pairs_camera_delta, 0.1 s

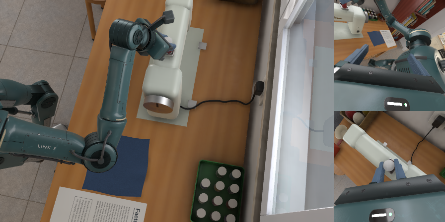R 2 -194 949, 46 -9 88, 63 73 -26, 27. L -409 -368 799, 38 91 19, -71 41 -57, 110. Camera 1122, -2 -33 -94

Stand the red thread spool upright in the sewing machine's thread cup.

R: position x=+0 y=+0 z=+1 grip=+10 | L: position x=+0 y=+0 z=+0
